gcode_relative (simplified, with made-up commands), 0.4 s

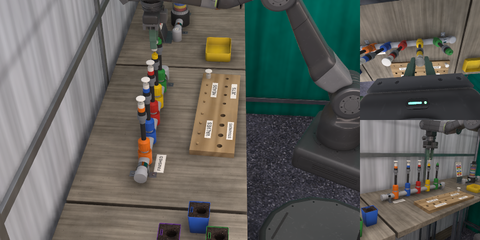R 643 230 261, 0 0 -100, 45 -90 0, 23. Base. Camera -189 1369 1063, 43 -66 -62, -84 -53 -1

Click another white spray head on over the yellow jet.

G91 G1 X-1.1 Y0.2 Z-10.3 A0.0 B0.0 C0.0 S14.0
